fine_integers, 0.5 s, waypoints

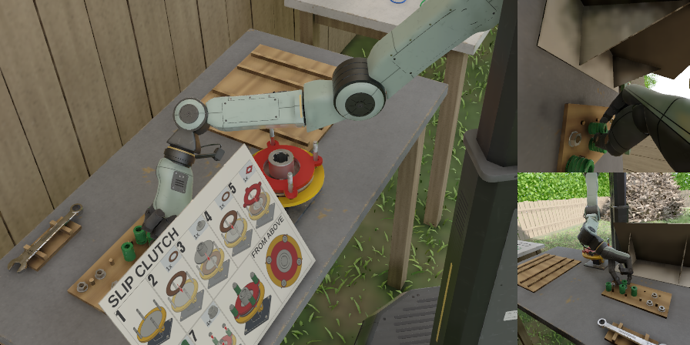R 34 722 41, -7 61 -79, -99 -11 0, 8, tips 20 37 148, 21 75 150, 8 52 83, -13 48 74. Base. Camera -979 540 1149, 72 -3 -69, -11 -99 -6
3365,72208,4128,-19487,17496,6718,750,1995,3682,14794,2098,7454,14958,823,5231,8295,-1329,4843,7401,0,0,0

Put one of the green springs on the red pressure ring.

3348,72169,6323,-19485,17494,6720,0,2080,5017,14434,2294,6169,14526,828,5246,7660,-1330,4966,6913,4,0,-2
